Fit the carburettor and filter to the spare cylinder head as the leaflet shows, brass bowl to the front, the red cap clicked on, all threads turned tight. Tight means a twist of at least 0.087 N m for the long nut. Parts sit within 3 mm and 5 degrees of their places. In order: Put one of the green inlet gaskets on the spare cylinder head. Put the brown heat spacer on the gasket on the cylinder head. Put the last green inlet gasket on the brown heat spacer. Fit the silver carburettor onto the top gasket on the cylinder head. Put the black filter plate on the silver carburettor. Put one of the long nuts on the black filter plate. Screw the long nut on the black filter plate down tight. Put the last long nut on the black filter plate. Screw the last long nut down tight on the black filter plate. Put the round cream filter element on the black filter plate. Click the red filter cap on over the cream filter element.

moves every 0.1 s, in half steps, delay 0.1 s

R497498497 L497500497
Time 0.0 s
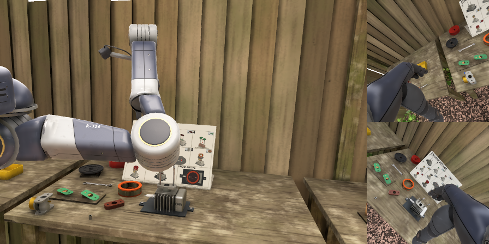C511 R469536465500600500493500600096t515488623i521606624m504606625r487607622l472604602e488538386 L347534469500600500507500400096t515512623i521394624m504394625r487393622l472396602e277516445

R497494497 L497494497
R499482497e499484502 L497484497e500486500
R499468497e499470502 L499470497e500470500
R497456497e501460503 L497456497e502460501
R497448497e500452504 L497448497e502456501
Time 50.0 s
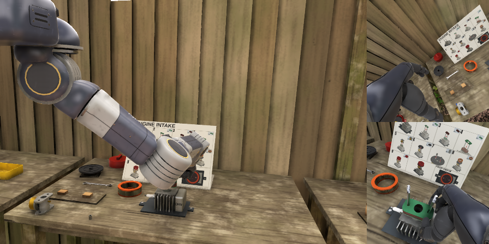C511 R493609509460591507519501598019t517523607i517570608m506544565r490542557l478541552e491554404 L387510497500600500475500403093t515508624i524400625m506398625r490460566l479461560e308488489

Rt499495500i499506500m500500501r500500501l500500501 L482578497503536499500t500498500i499500500m500502500e437552491
Rt499495500i499507499m500499505r500499504l501498503 L482582497503538499500e445574492
Rm500500506 L484582496501538498500
Rm500500506r500500504l501498503 L486582496501536498500t500501500e454594485
R498488499m500500505r500501503l500500502 L486580498501536498500
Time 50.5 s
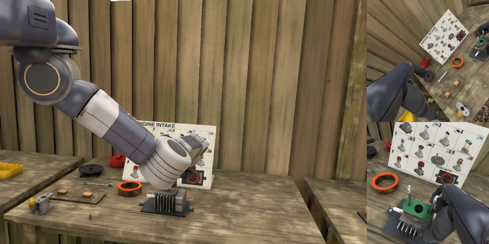C511 R493609509460591507519501598029t516517607i516577607m506544570r490541561l479539555e491555404 L383532497501600501443501418090t515505624i523400625m506400625r490459566l479461559e292508486

R499470497r500500503l500500502 L484580497501538498500i501500500
R499446497l500500502e514474497 L484580497503538499500
R497424497m500500501e521464496 L484582496503536499500
R500412489499502497500r500500501l500500502e525460487 L484582496501536498500
R503408477499506491500r500499501e524460473 L484582497501538498500
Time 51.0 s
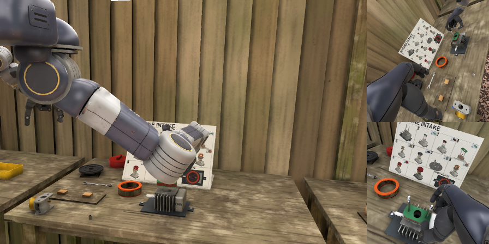C511 R493598509460591507519501598029t516517607i516578607m506543574r490541564l478539558e494550403 L380553497502600502420503441090t515506624i524400625m506400625r490459566l479461559e283526478

R506412459497512486500e522456457 L484580497501538498500
R510422441496518479500i500499500r500499501 L484580497501538498500
R512430431493522475500 L484582497503538499500
R514430430491522475500 L484582497503536499500
R513430432490520476500 L486582498501536498500e501526481
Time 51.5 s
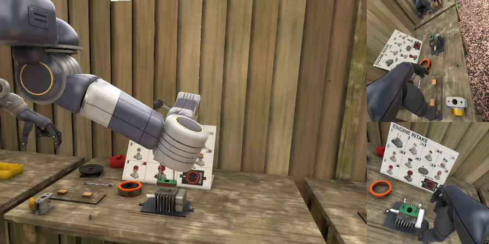C511 R497574494479597508534500594029t516517607i516577607m506543574r490540566l478539560e500535386 L376579497504600501403504477090t515506624i524400625m506400625r490459566l479461559e277542464

R513432434489520476500 L485582500501538498500
R512440440490520478500e508444471 L485582500501538498500
R509452454492516484500e507452479 L486580498501538498500
R506470470493508491500 L488574497500532500500
R502486486497504497500 L492566499502518501500
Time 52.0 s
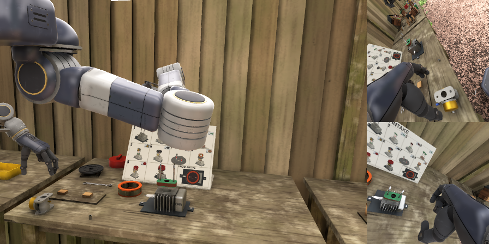C511 R501558479500600501550499587028t516517607i516577607m506543574r490540566l478539560e501523378 L372602497506600499401506511090t515506624i524400625m506400625r490459566l479461559e280550462

L496548498502508501500
L496520498
hold
hold
L499498497
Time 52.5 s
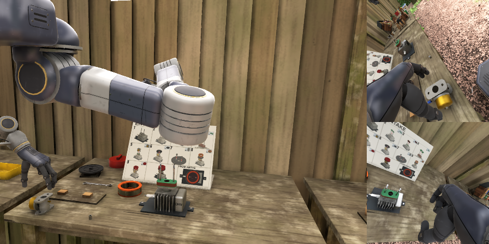C511 R501557478500600500551500586028t516517607i516577607m506543574r490540566l478539560e501523378 L372610497505600499402506517090t515506624i524400625m506400625r490459566l479461559e282553461

hold
hold
L499498497
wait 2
L500524500501500498500
L501548503
L501550503e515516500
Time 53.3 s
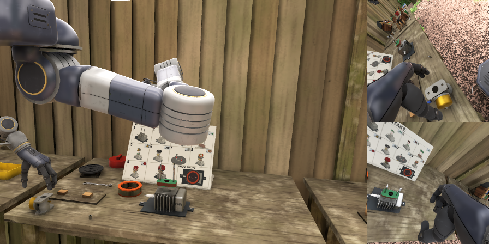C511 R501557478500600500551500586028t516517607i516577607m506543574r490540566l478539560e501523378 L372612497506600499402506517090t515506624i524400625m506400625r490459566l479461559e282554460

L499540502
L498532499
L499526497
L497514497
L496504498
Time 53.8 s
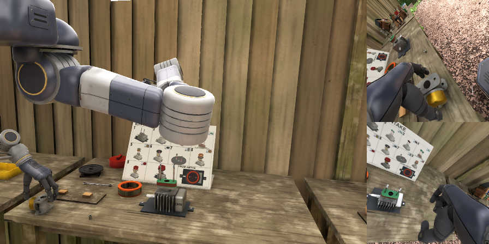C511 R501557478500600500551500586028t516517607i516577607m506543574r490540566l478539560e501523378 L372624497506600499402506517090t515506624i524400625m506400625r490459566l479461559e285558459

L498500499
hold
Lt500495500i500505500m500504500
Lm500505500
Lt500495500i500505500m500505500
Lt500495500i500505500m500505500
